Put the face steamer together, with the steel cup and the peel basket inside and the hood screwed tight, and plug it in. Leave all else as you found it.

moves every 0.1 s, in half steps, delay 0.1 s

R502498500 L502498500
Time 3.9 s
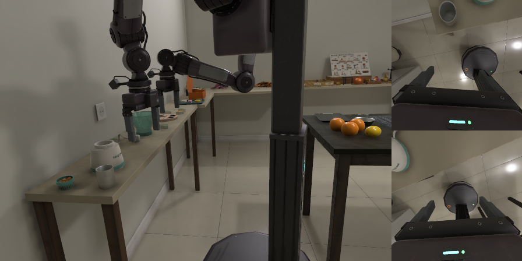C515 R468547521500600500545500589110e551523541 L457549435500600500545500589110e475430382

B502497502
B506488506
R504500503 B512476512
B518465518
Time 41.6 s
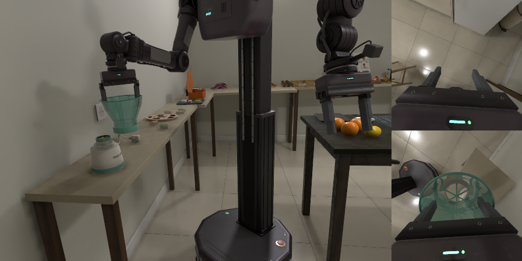C515 R431534472500600500415500447100e478497547 L582542387504594466401499488076e608408431

R462508520500434500500
R461508518500434500500
R461508518500434500500
R461506518500434500500
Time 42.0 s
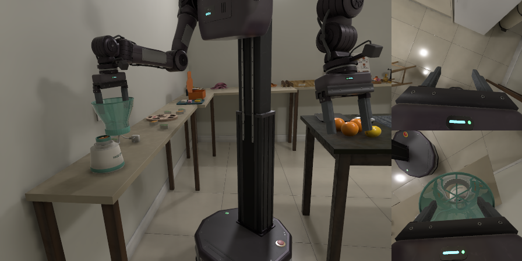C515 R422536475501600500452500412100e477496547 L582542387504594466401499488076e608408431

R461506518498436500500
R462506520498436500500
R460506520500434500500
R462508520500436500500
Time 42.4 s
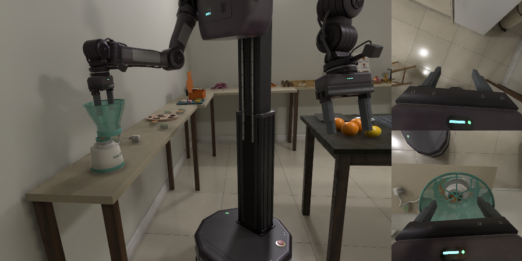C515 R413538479501600500501500400100e473494546 L582542387504594466401499488076e608408431

R465506517498442500500
R474504513498456500500
R484500510500472502500
R494498508500486502500
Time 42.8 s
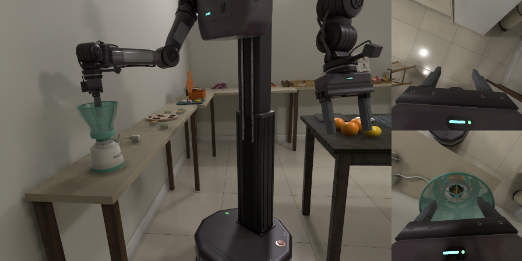C515 R406540481501600500539500408100e467491545 L582542387504594466401499488076e608408431

hold
hold
hold
R504508501
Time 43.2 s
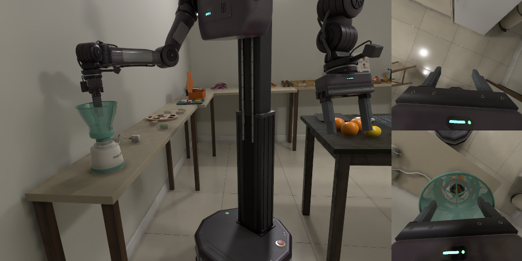C515 R406540482500600500543500410100e467491546 L582542387504594466401499488076e608408431

R508516500500500498500
R509522502
R505524503
R501522504
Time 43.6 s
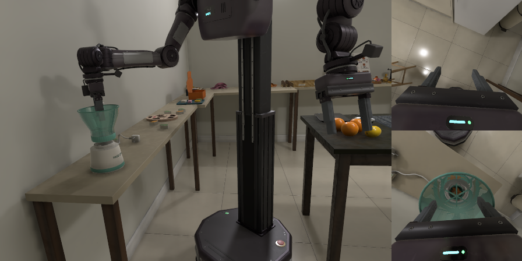C515 R407544481501600500543500410100e467491546 L582542387504594466401499488076e608408431

R500518502
R501514504
R501510504
R501508504
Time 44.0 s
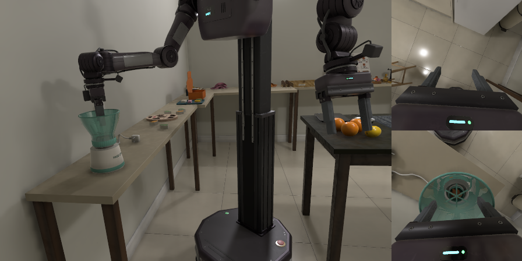C515 R407548481500600500542500409098e466491547 L582542387504594466401499488076e608408431

R503508503500504500500
R505508503500518500500
R505508503500536500500
R507508502500556500500
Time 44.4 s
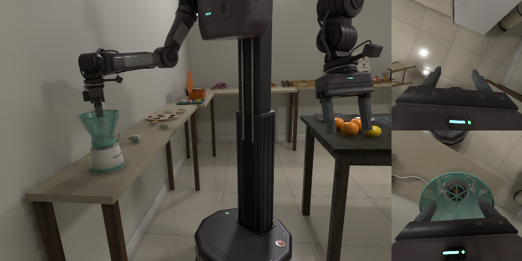C515 R406548482500600500533500406100e466491547 L582542387504594466401499488076e608408431

R507508502500576498500
R507508502500594498500
R507508502500606498500
R507508502500612498500
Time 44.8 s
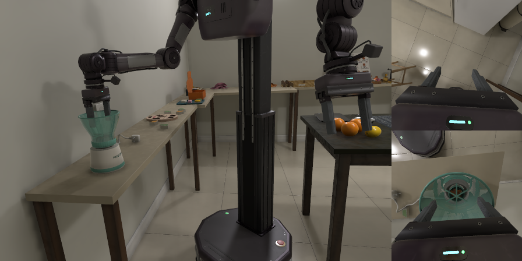C515 R406548481500600500472499404100e468493548 L582542387504594466401499488076e608408431

R507508502500612498500
R507508502500612498500
R507508502500612498500
R507508502500612498500e505492480
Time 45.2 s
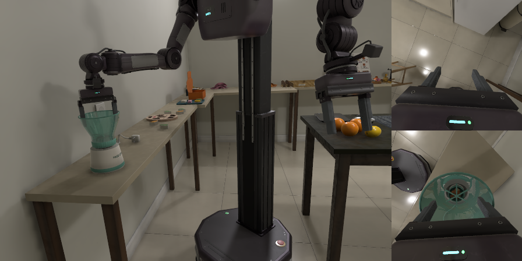C515 R406549481499600500409499458101e469493547 L582542387504594466401499488076e608408431

R509508502500612498500e504488476
R509508502498612499500e502486475
R507508502498612499500
R507508502500612498500
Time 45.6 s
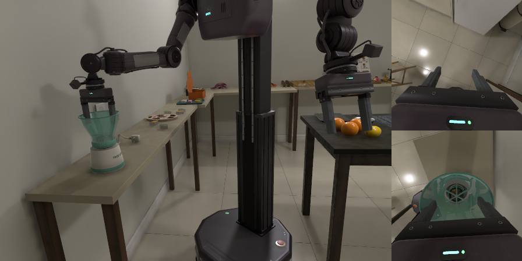C515 R406549481499600500414499550100e470490542 L582542387504594466401499488076e608408431

R509508502500612498500
R509508502500612498500
R509508502500612498500
R509508502498612499500
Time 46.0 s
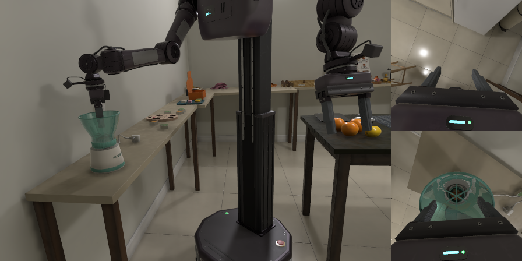C515 R406549481499600501471499596100e469487538 L582542387504594466401499488076e608408431

R509508502498612499500
R511510501498612499500e505476470
R510510499498612499500e504488484
R510512499498612499500e505498495
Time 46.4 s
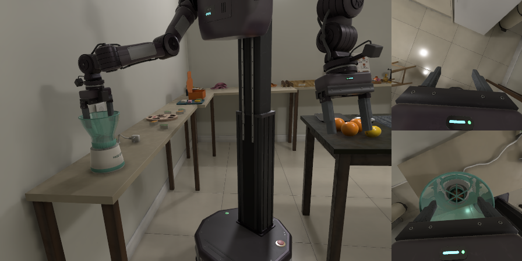C515 R406549482499600502553499585101e469481531 L582542387504594466401499488076e608408431

R510512499498612499500e507500496
R510514499498610499500e507502496
R510514499498612499500e510504498
R510516499498612500500e510504498
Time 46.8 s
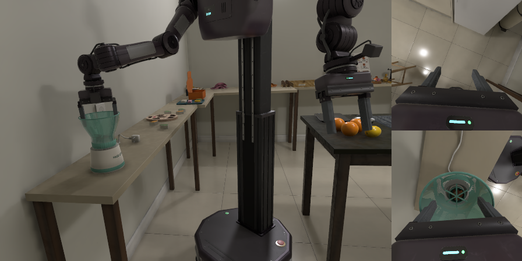C515 R406549482500600502599499516101e468480530 L582542387504594466401499488076e608409431

R510516499498608500500e513508501
R508518500498592500500e511510503
R508518500498572500500e511510503
R508518500498542500500e511510501
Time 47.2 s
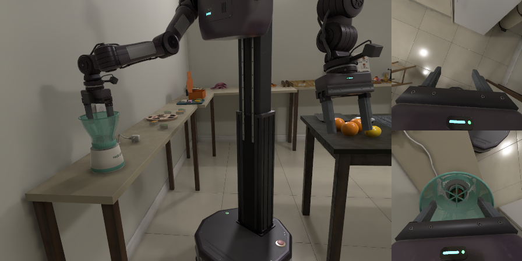C515 R406550482501600501583500444101e468480530 L582541387503594466401499488076e608409431

hold
hold
hold
R509518502500524500500
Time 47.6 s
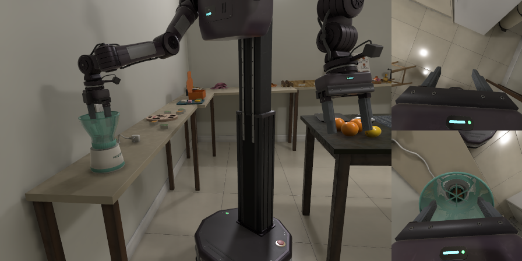C515 R406550482501600500575500434101e468480530 L582541387504594466401499488076e608409431

R509518502500548500500e512502497
R509518502500554500500e511506501
R509518502500552500500e511508501
R509518502500544500500e509510504
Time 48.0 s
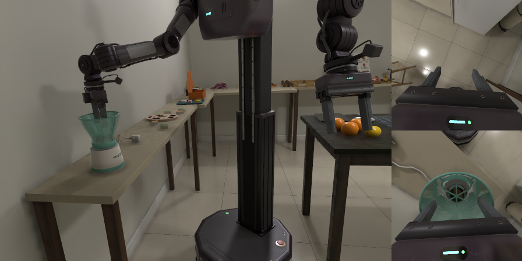C515 R406550482501600500550500413101e469480530 L582541387503594466401499488076e608409431

R509518502500536500500e509510504
R507518502500530500500
R503518505500524500500
hold
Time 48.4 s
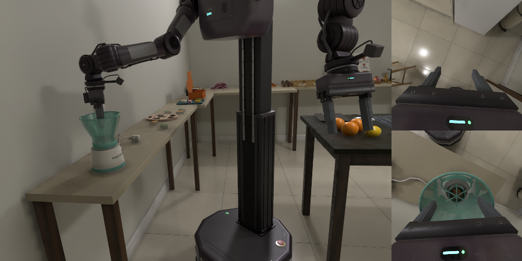C515 R407550481500600500528500404101e469481530 L583542387503594466401499488076e608409431

R501518506
hold
hold
R500512506500508500490
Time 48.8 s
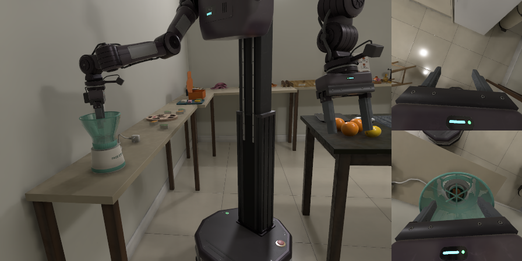C515 R407550481500600500528500404101e469480530 L583541387503594466401499488076e608409431

R499506504500508500490
R499506504500508500490
hold
R498506509500502500500
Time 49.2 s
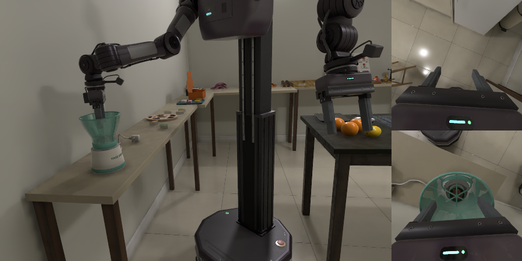C515 R407550481500600500525500403100e470480529 L582542386504594466401499488076e608409431

R500506506500502500490
R501502506500500500491
R503496503500500500479
R503480503
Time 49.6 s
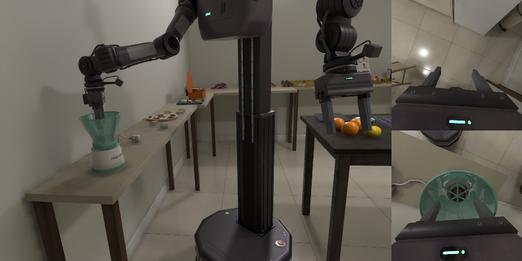C515 R407551481501600500524500403074e470481530 L582542387504594466401499488076e608408431

R501462504498500500500e490502509
R498432509497496505500e479514530
R497414513494488510500e463524557
R496430517489474521500e473542575
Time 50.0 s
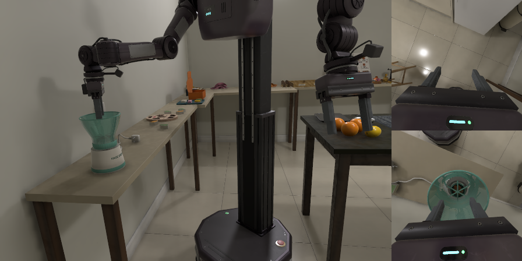C515 R406540481497600498526499404062e467482533 L582542386504594466401499488076e608408431

R500456525485462531500e506554575
R501464529485456537500e541558564
R498470533492448549500e583564558
R495478538499442560500e627566553
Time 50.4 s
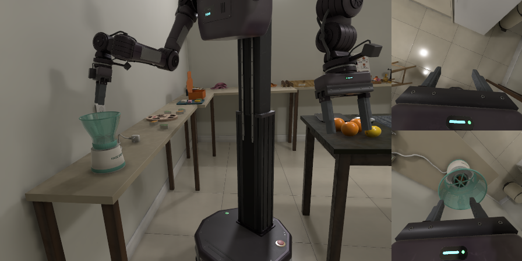C515 R406530486475596484554500416062e467494550 L582541387504594466401499488076e608408431

R493484545507444568500e639554560
R490488550516446570500e617538580
R492494551529446565500e569522600
R495500555541446558500e518508613
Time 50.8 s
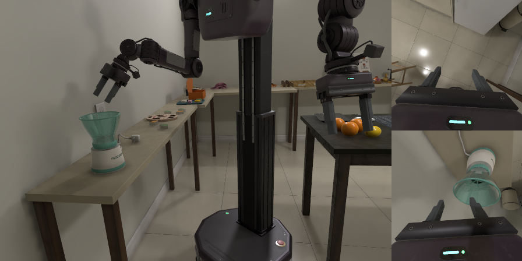C515 R405527496441576473575540448062e493506566 L583542387503594466401499488076e608408431

R500508556554444542500e480498608
R504516559563446529500e454488596
R505520561566446525500e442480591
R505520561567446522500e442472587
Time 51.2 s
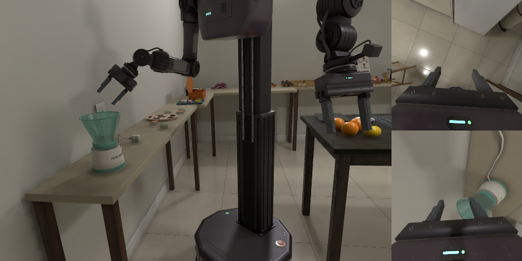C515 R405529508430567476568573505062e491505590 L582541387504594466401499488076e608409431

R507522562569448522500e440462579
R508524564571448519500e440454571
R505528563570446517500e442452564
R505530561570446515500e442448558
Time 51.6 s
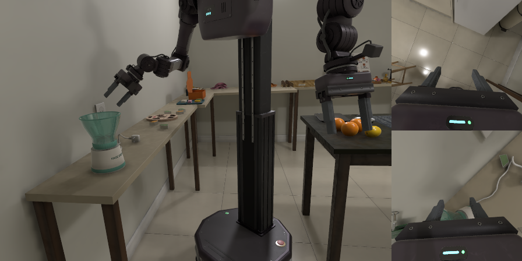C515 R407534521428567483541561567062e478497609 L582542387504594466401499488076e608409431

R507530560569448513500
R507530560571448513500
R507534562573448511500
R507538560570446507500
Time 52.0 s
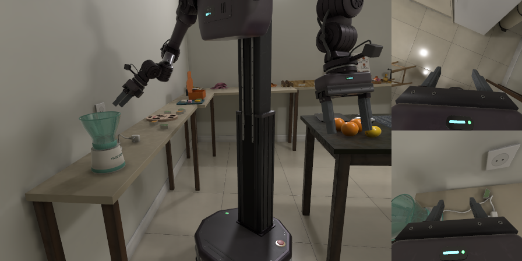C515 R408542536426567491496509600062e463482621 L582542387504594466401499488076e608409431

R509542560565442498500
R510544557559442487500
R511536543539448482500
R512530530521458478500e524468539
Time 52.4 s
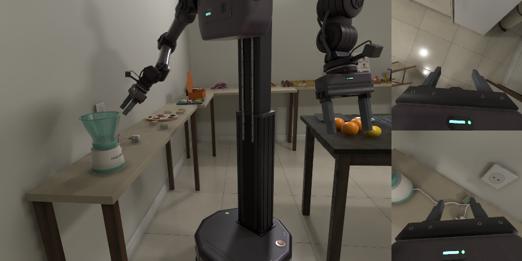C515 R410550546432573492459472587062e461473629 L582542387504594466401499488076e608409431

R513528526514462476500e524480529
R513532528510458473500
R517544533504442468500
R520554538499428463500
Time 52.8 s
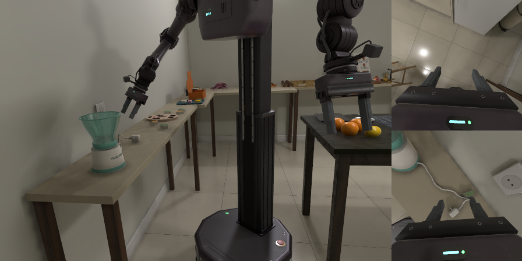C515 R412557552452585480428475565062e464466636 L582542387504594466401499488076e608409431

R520558540489428466500
R519556534481438474500
R514546521484458485500
R510532508490478492500
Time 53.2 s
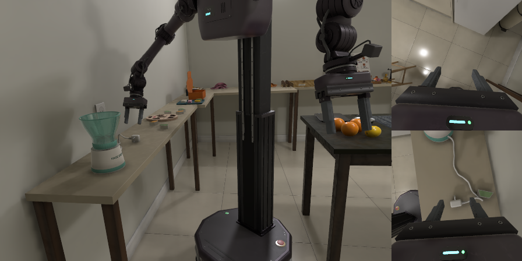C515 R416570560488589457403497523062e460459637 L582541387504594466401499488076e608409431

R506516500
R502504501498498500500
hold
R500498502500500500500
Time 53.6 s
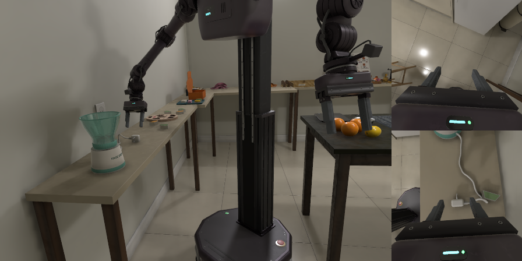C515 R417573560492588453401500516062e460462635 L582541387504594466401499488076e608409431

hold
hold
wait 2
R502500500
hold
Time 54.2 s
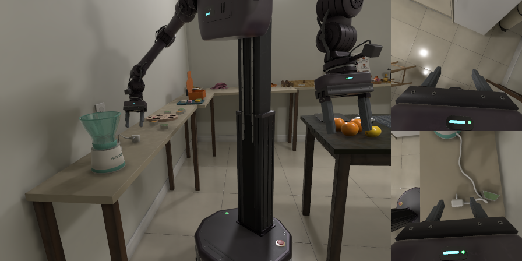C515 R417573560492588453401500516062e460462635 L582541387504594466401499488076e608409431

hold
R500502502
R501514504
R501528504500498500500
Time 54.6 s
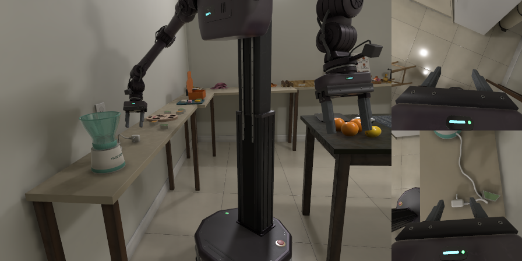C515 R417573560492588453401500516062e460463635 L582541387504594466401499488076e608409431

R501542504500496500500
R501548504
R500544502
R500532502502500500460
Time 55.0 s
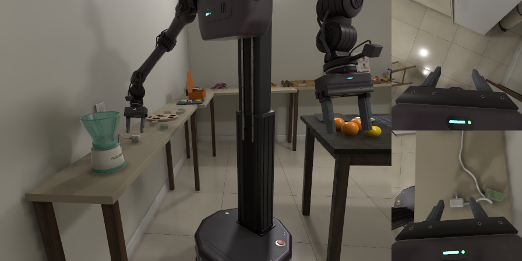C515 R417582560493588453401500514062e462470631 L582541387504594466401499488076e608409431

R500518502502500500460
R503508503500500500460
hold
R505504503500500500460
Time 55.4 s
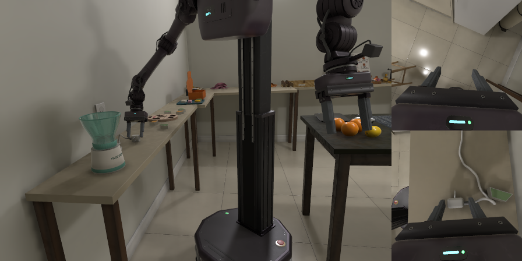C515 R416586560493588454401500514051e462473629 L582541387504594466401499488076e608409431

R500502502500500500460
hold
hold
hold
R500486502
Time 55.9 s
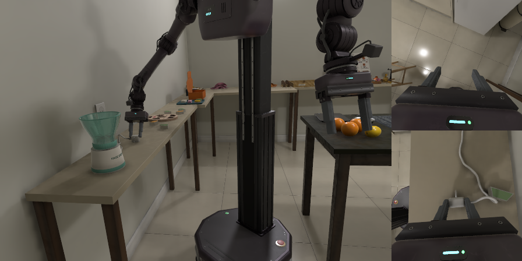C515 R417586560493588454401500514039e462473629 L582542387504594466401499488076e608409431

R500468502
R499438502
R500416502498502499500
R495422503483514488500
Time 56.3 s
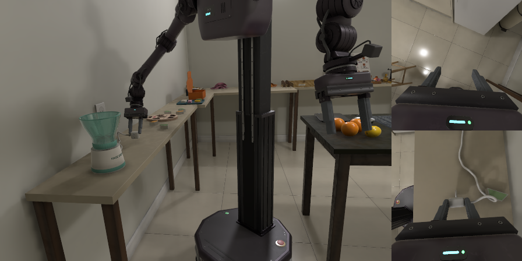C515 R416579560493588454401500514039e461468633 L582542387504594466401499488076e608409431

R488440503467528475500
R481458507458536471500
R478468510455540470500
R478474510455540468500
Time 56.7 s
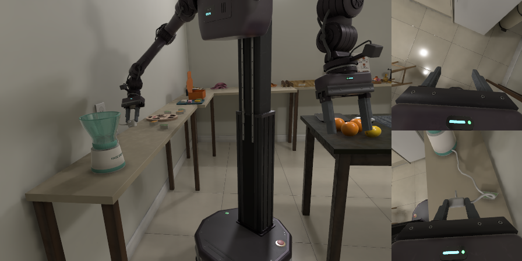C515 R414566561496578437407519530039e462459638 L582542387504594466401499488076e608409431

R476474510455540470500
R476476510455540470500
R476478510455540470500
R474478511457540470500
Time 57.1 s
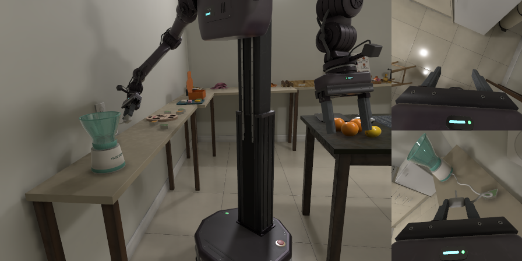C515 R408560563490554416427553543039e470467638 L582541387504594466401499488076e608409431

R474478513457540468500
R473478515455540468500
R473480515455540470500
R473482515457540470500
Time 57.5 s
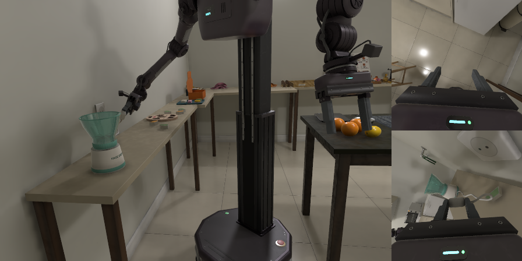C515 R402555565472528408457582538039e478478634 L582541387504594466401499488076e608409431

R471484518457540470500
R472486519458538471500
R474488519460536473500
R481496515470528479500
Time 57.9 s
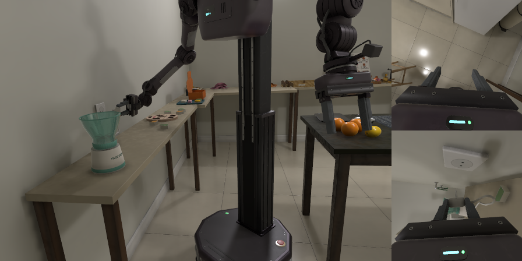C515 R396552568450507414487598515039e488489626 L582541387504594466401499488076e608409431

R488500511480518486500
hold
hold
R500500502500502500500
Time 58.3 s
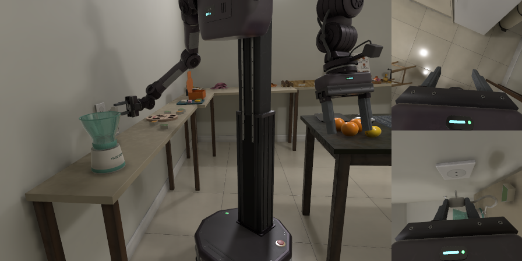C515 R393551570438500422500600500039e493494620 L582542387504594466401499488076e608409431

hold
hold
hold
R493500506
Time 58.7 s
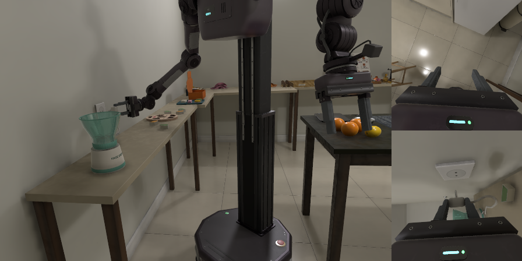C515 R393552570437500422500600500039e494494620 L582542387504594466401499488076e608409431

R482500509
R472502511
R466504513500500502500
R470504512
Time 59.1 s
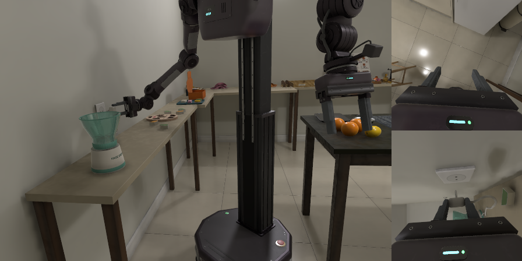C515 R389552571437500422500600500039e489494620 L582542387504594466401499488076e608409431

R480504509
R491500506
R499498504
hold
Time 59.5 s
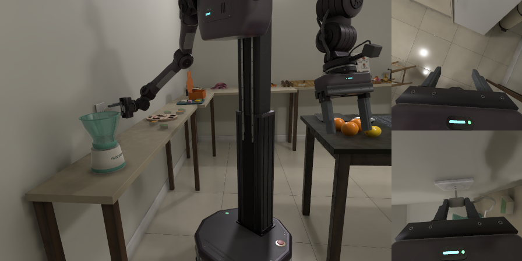C515 R384553573437500422500600500039e483493618 L582541387504594466401499488076e608409431

hold
R499500502
R495500503
R491500504502500500500
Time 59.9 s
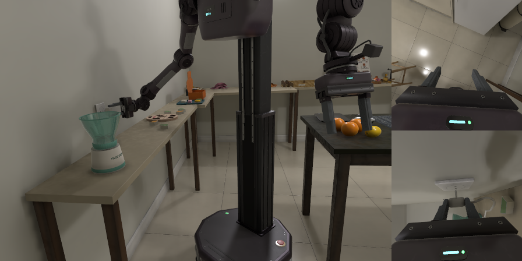C515 R384553573437500422500600500039e483493618 L582541387504594466401499488076e608409431

R491500504
R491498504500502500500
R489496505
R489498505
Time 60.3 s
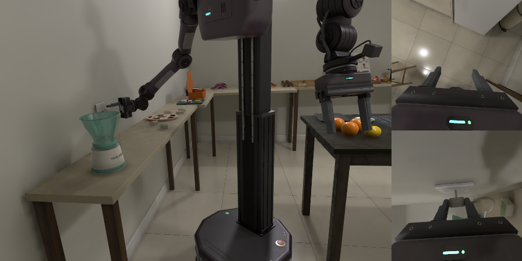C515 R382553573437500422500600500039e481493618 L582541387504594466401499488076e608409431

R487498507
R489498507
R485498506
R481498507500504502500
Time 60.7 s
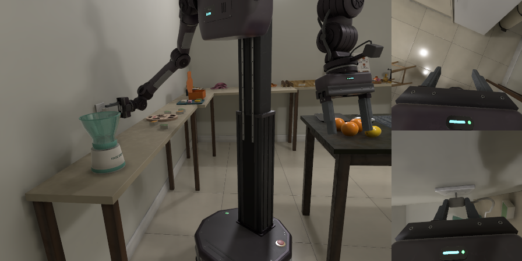C515 R380553574438500422500600500039e479493617 L582542387504594466401499488076e608409431

R477498508
R479496507500506500500
R480496509
R476494510500508502500
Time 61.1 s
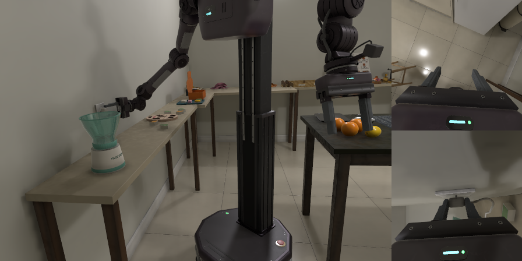C515 R379553574437501422501600500039e477492617 L582542387503594466401499488076e608409431

R469494510
R466494511
R462492512501510504500
R458492513501512504500
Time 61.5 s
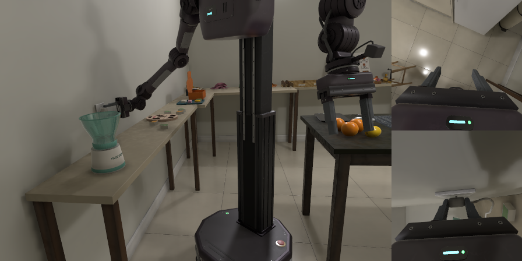C515 R378553574437501422501600500039e475492616 L583542387503594466401499488076e608409431

R460490512499512504500
R455490511501514504500
R452488512
R446488514501514504500
